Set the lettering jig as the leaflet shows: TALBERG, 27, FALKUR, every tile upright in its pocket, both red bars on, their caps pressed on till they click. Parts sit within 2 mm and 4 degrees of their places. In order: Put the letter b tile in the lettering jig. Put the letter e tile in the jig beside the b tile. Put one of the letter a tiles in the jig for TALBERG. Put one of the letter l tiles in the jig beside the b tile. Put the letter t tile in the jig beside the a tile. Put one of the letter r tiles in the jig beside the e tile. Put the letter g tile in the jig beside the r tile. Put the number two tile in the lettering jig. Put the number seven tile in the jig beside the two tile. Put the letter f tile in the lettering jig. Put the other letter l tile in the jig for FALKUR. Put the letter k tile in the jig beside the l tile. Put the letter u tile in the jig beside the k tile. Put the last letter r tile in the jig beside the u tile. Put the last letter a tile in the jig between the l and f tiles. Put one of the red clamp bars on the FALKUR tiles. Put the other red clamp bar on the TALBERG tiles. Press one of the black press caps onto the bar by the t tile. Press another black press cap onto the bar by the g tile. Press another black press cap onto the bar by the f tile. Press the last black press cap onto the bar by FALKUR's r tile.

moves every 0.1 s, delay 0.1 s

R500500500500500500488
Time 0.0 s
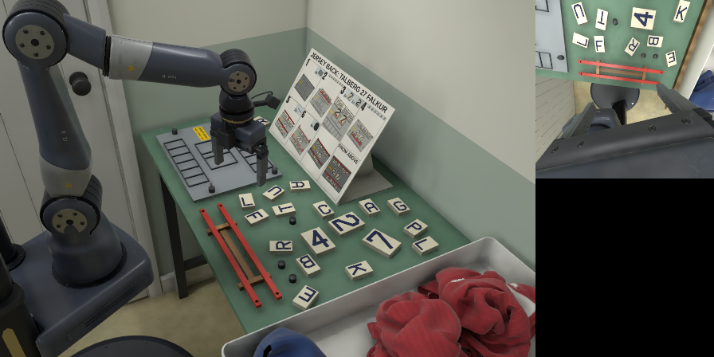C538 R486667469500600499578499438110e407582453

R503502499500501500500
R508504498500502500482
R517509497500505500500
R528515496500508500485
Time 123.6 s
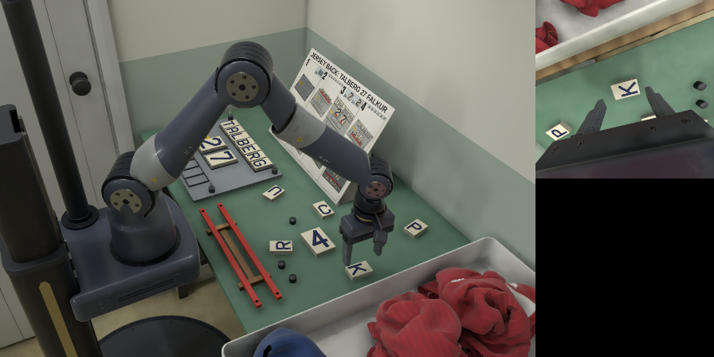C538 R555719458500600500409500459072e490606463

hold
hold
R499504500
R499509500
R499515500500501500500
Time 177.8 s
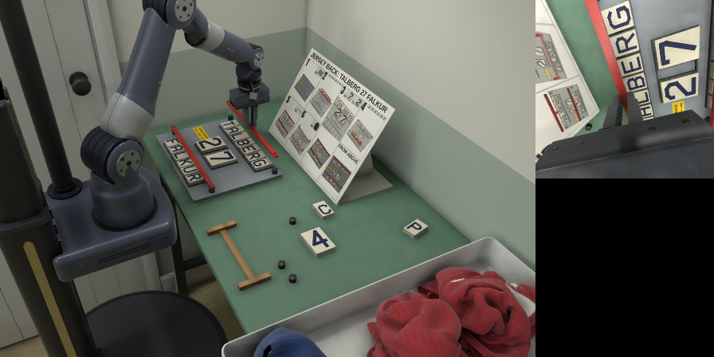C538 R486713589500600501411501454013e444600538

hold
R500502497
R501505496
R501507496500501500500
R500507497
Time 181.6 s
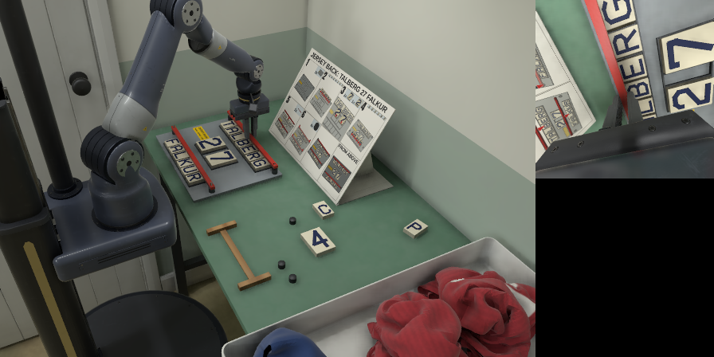C538 R486722589501600500411501455013e447604542

R499503500
hold
hold
R500499499500500500500
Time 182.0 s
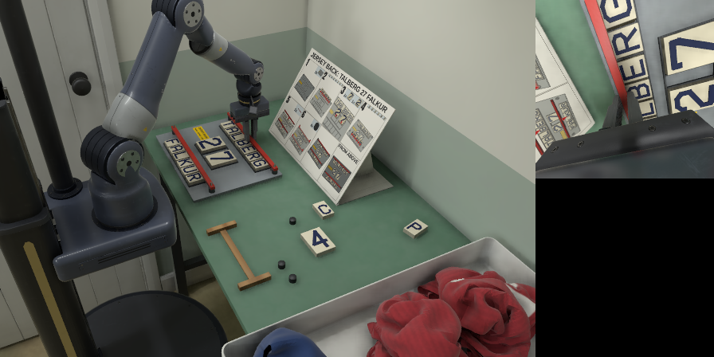C538 R486724589501600500411501455013e448605543

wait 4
R499499499500500500514
R499499500500500500511
hold
R500500499
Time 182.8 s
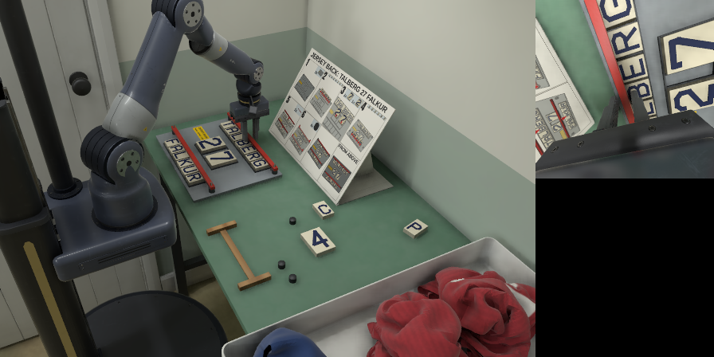C538 R486724589500600500411500455024e448605543

hold
R500499499
R500495499
R500489499
R499484500500498500512
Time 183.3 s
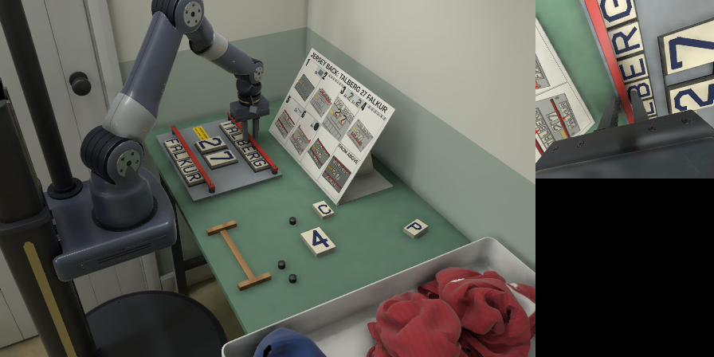C538 R486723589500600500411500455024e447604542

R498480501500495500500
R498483504500489500500
R497491508500481500500
R496497512500473500500
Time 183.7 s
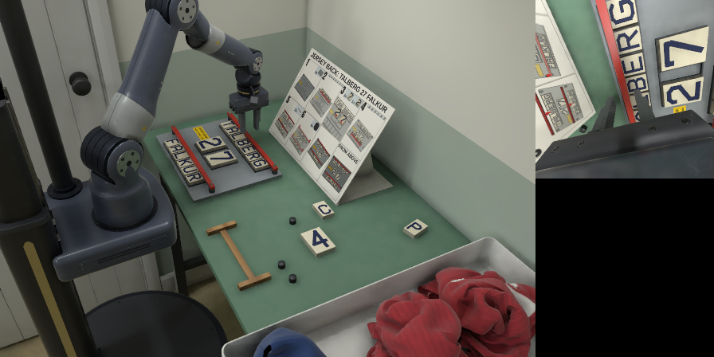C538 R485716590501600500415501447036e445601540

R496499515501466500500
R496500516500463500500
R496500517500463500500
R497499518501462500500
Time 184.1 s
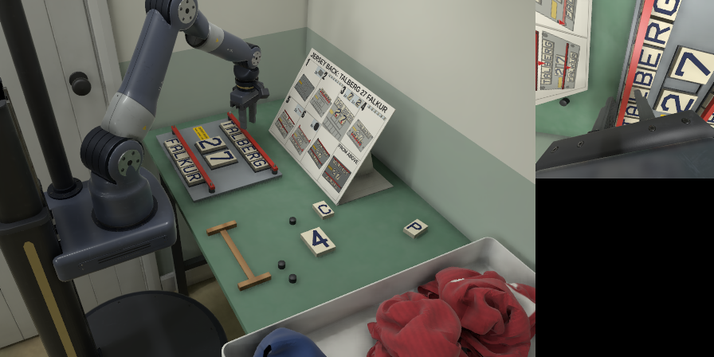C538 R484715597500600500450500413036e444603543

R498499518501461500500
R500499517500462500500
R502499517500462500500
R503499517500462500500
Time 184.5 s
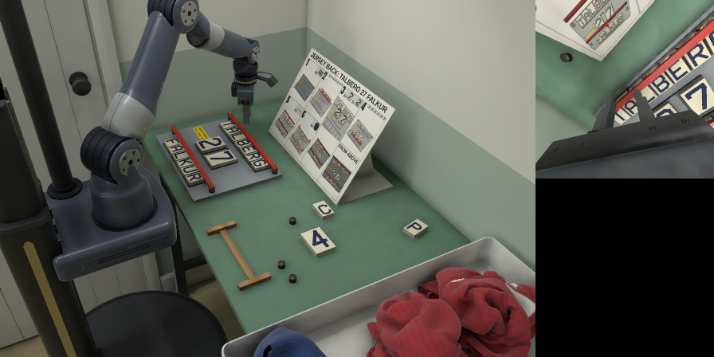C538 R483715605500600500507500400036e444607548

R504499517501462500500
R506499516501461500500
R508500515500462500500
R509499515500462500500
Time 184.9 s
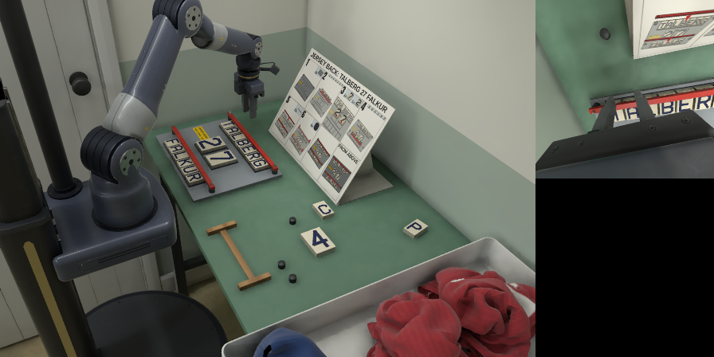C538 R485715613500600500560500420036e446611552

R510499514501462500500
R512499512501461499500
R514499511501461499500
R515499510501462500500
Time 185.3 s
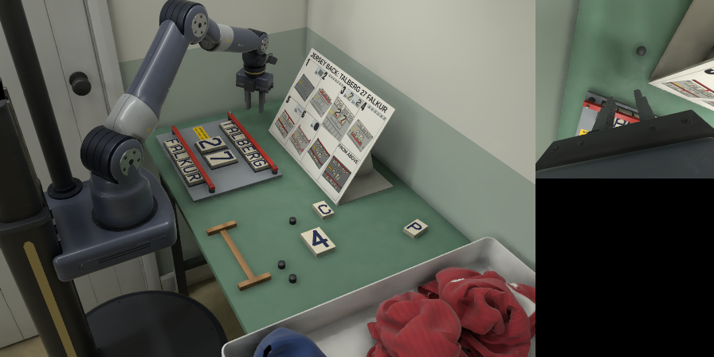C538 R489715620500600500595500467036e448617556

R516499509500462500500
R516499508500465499500
R516499507501471499500
R517499506501479500500
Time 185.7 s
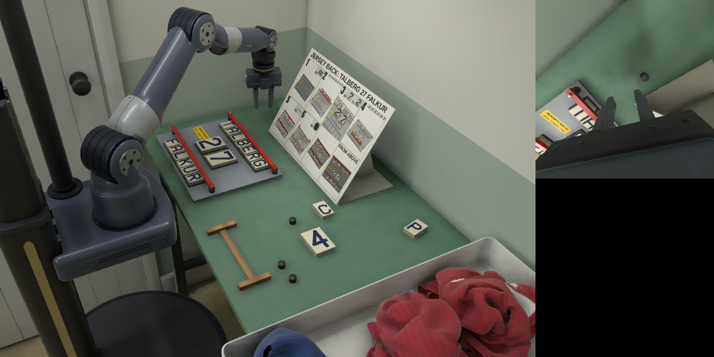C538 R496715624500600500597500523036e452624560

R517499505500487500500
R516500504500493500500
R513500502
R510502501
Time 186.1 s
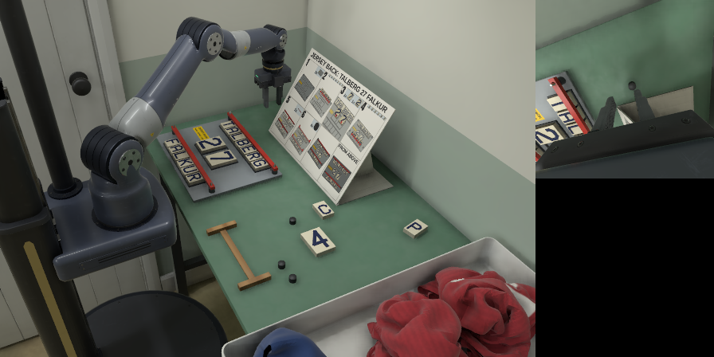C538 R504715627500600500589500545036e456631562

R506506501
R503508500
R501508500
R500505499
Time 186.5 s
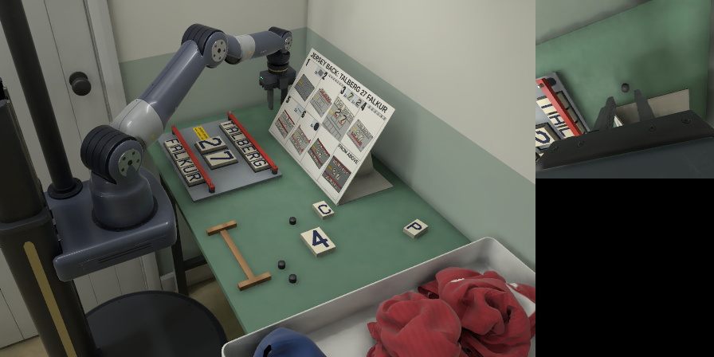C538 R507718628500600500589500545036e458635563

hold
hold
hold
hold
R500504499
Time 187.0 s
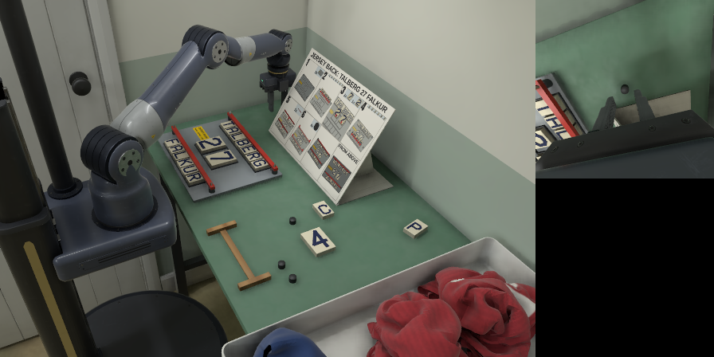C538 R507719628500600500589500545036e459636563

R500510499
R499515499
R499517498
R499516498
